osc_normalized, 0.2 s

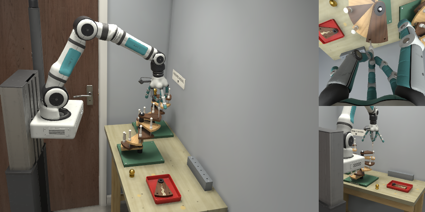R 593 188 366, 12 7 -99, 85 50 14, 6, tips 0 -11 146, 89 -29 145, 7 9 145, -7 9 146, -100 -33 140. Base. Camera 409 -1472 1017, 10 92 -38, 99 -8 7

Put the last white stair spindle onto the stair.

[0.007, -0.002, -0.030, -0.017, 0.027, 0.000, 0.84, 0.000, 0.000, 0.000, 0.000, 0.000, 0.000, -0.002, 0.006, 0.002, 0.000, 0.000, 0.000, 0.000, 0.000, 0.000, 0.000, 0.000, 0.000]
